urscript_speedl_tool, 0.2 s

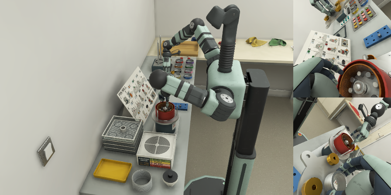R 109 846 1589, 0 100 0, -18 0 -98, 35, tips 13 15 104, 20 62 105, 5 63 105, -9 36 47. L 68 897 1289, 0 100 -1, 31 -1 -95, 41, tips 13 -3 104, 13 -76 105, 5 -37 62, -8 -34 56. Base. Camera 1118, -3 55 84, 100 5 0

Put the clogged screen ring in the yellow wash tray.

speedl(in_tool([0.000, 0.000, 0.000, 0.00, 0.00, 0.00]), a=5) # right
rq_move(192) # right
set_thumb([0.000, 0.000, 0.000]) # right
set_index([0.000, 0.000, 0.000]) # right
set_middle([0.000, 0.000, 0.000]) # right
set_ring([0.000, 0.000, 0.000]) # right
speedl(in_tool([0.005, 0.001, 0.029, 0.00, 0.00, 0.00]), a=5) # left
rq_move(126) # left
set_thumb([0.000, 0.000, 0.000]) # left
set_index([0.000, 0.000, 0.000]) # left
set_middle([0.000, 0.000, 0.000]) # left
set_ring([0.000, 0.000, 0.000]) # left
set_base([0.000, 0.000, 0.00])
